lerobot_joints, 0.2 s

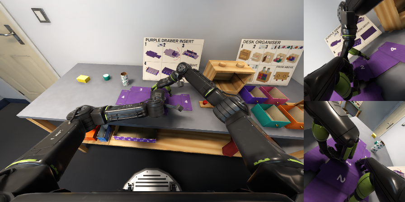R joints 68 18 -59 53 90 -74 -58, 594 -68 12, 0 1 -100, 13 99 2, 96, tips 12 -15 122, 21 110 122, 3 113 122, -13 97 122, -28 91 108. L joints 62 14 -81 105 7 -85 77, 515 -53 35, 36 -5 -93, -92 12 -37, 0, tips 17 -27 109, 19 -31 83, 6 -43 74, -10 -40 67, -21 -39 60. Torso joints 311. Base. Head 0 48. Camera 97 -1 498, 67 0 -74, 0 -100 0
{"right_j1.pos": 68.4, "right_j2.pos": 17.5, "right_j3.pos": -58.6, "right_j4.pos": 53.0, "right_j5.pos": 90.2, "right_j6.pos": -74.1, "right_j7.pos": -57.5, "right_grip.pos": 100, "right_thumb_x.pos": 11.5, "right_thumb_y.pos": -14.6, "right_thumb_z.pos": 121.6, "right_index_x.pos": 21.1, "right_index_y.pos": 110.1, "right_index_z.pos": 122.0, "right_middle_x.pos": 3.5, "right_middle_y.pos": 113.5, "right_middle_z.pos": 121.9, "right_ring_x.pos": -12.7, "right_ring_y.pos": 96.9, "right_ring_z.pos": 121.8, "right_little_x.pos": -27.5, "right_little_y.pos": 91.1, "right_little_z.pos": 108.4, "left_j1.pos": 61.7, "left_j2.pos": 13.8, "left_j3.pos": -80.8, "left_j4.pos": 104.7, "left_j5.pos": 6.6, "left_j6.pos": -85.0, "left_j7.pos": 77.4, "left_grip.pos": 0, "left_thumb_x.pos": 17.2, "left_thumb_y.pos": -27.2, "left_thumb_z.pos": 108.7, "left_index_x.pos": 18.8, "left_index_y.pos": -31.4, "left_index_z.pos": 82.9, "left_middle_x.pos": 6.4, "left_middle_y.pos": -43.4, "left_middle_z.pos": 74.3, "left_ring_x.pos": -9.6, "left_ring_y.pos": -40.0, "left_ring_z.pos": 66.5, "left_little_x.pos": -21.3, "left_little_y.pos": -38.6, "left_little_z.pos": 59.9, "t1.pos": 311.2, "forward.pos": 0.0, "left.pos": 0.0, "turn_left.pos": 0.0, "pan.pos": 0.0, "tilt.pos": 48.0}

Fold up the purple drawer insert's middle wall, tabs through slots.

{"right_j1.pos": 67.5, "right_j2.pos": 17.0, "right_j3.pos": -58.9, "right_j4.pos": 51.7, "right_j5.pos": 90.3, "right_j6.pos": -73.9, "right_j7.pos": -58.4, "right_grip.pos": 99, "right_thumb_x.pos": 14.5, "right_thumb_y.pos": 2.4, "right_thumb_z.pos": 124.6, "right_index_x.pos": 21.2, "right_index_y.pos": 110.5, "right_index_z.pos": 121.8, "right_middle_x.pos": 4.5, "right_middle_y.pos": 111.4, "right_middle_z.pos": 122.1, "right_ring_x.pos": -12.6, "right_ring_y.pos": 96.7, "right_ring_z.pos": 121.9, "right_little_x.pos": -27.8, "right_little_y.pos": 91.7, "right_little_z.pos": 108.7, "left_j1.pos": 62.1, "left_j2.pos": 13.8, "left_j3.pos": -80.2, "left_j4.pos": 105.2, "left_j5.pos": 7.1, "left_j6.pos": -85.6, "left_j7.pos": 77.1, "left_grip.pos": 0, "left_thumb_x.pos": 17.2, "left_thumb_y.pos": -30.3, "left_thumb_z.pos": 106.3, "left_index_x.pos": 18.8, "left_index_y.pos": -31.3, "left_index_z.pos": 82.9, "left_middle_x.pos": 6.0, "left_middle_y.pos": -43.7, "left_middle_z.pos": 74.1, "left_ring_x.pos": -9.7, "left_ring_y.pos": -39.5, "left_ring_z.pos": 66.1, "left_little_x.pos": -21.2, "left_little_y.pos": -38.5, "left_little_z.pos": 60.0, "t1.pos": 310.9, "forward.pos": 0.0, "left.pos": 0.1, "turn_left.pos": 0.0, "pan.pos": -0.1, "tilt.pos": 48.0}
